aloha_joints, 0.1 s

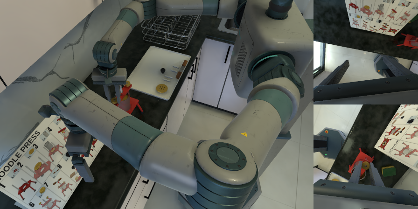R joints 86 7 -90 83 -94 89 163, 619 61 1075, 0 0 -100, 100 5 0, 28. L joints 124 55 -122 96 -72 86 -145, 599 412 1231, 0 0 -100, 0 -100 0, 128. Torso joints 855. Camera 397 749 1891, 3 -64 -77, -100 -6 0
[2.169, 0.967, -2.125, 1.676, -1.253, 1.495, -2.537, 1.00, 1.504, 0.120, -1.568, 1.440, -1.641, 1.555, 2.838, 0.22, 0.855]

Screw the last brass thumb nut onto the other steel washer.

[2.170, 0.967, -2.125, 1.676, -1.253, 1.496, -2.537, 1.00, 1.501, 0.120, -1.570, 1.441, -1.644, 1.553, 2.848, 0.33, 0.855]
